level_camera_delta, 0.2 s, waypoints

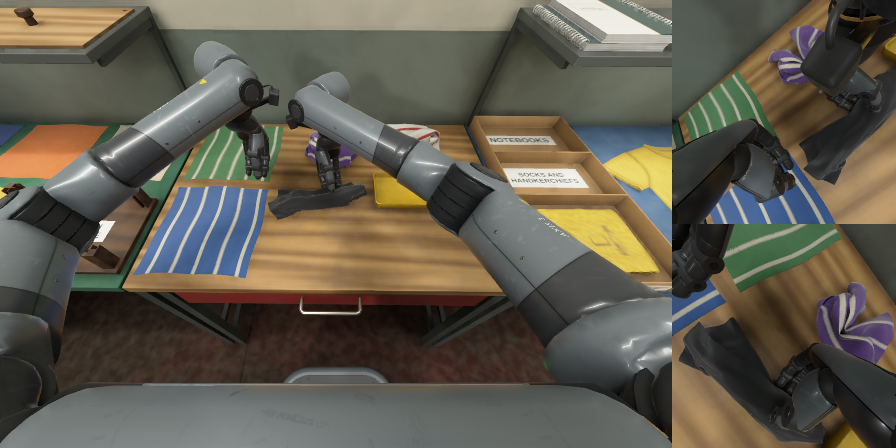R -17 493 468, 17 73 -67, -18 69 70, 29, tips 17 24 124, 26 69 125, 6 69 125, -15 69 121. L -183 430 454, 0 82 -57, 0 -57 -82, 3, tips 17 -37 123, 24 -57 124, 6 -57 124, -14 -57 121. Base. Head 0 55. Camera 1304, 0 82 57, 100 0 0

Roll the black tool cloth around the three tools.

R501500494499500500499t500500500i500500500m500500500r500501500 L500500500500500500499t500500500i500500500m500500500r500500500 B500500500
